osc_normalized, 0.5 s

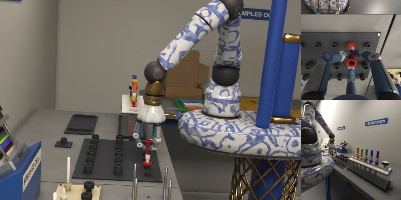R 356 277 73, 2 0 -100, 49 87 1, 8, tips 0 -10 144, 10 7 144, -11 7 144. Base. Camera 450 1570 512, -7 -98 -21, -100 5 7

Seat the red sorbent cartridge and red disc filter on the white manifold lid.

[0.001, 0.000, 0.116, 0.000, 0.000, 0.000, 0.44, 0.000, 0.000, 0.000, 0.000, 0.000, 0.000, -0.005, -0.001, 0.008, 0.000, 0.000, 0.000]
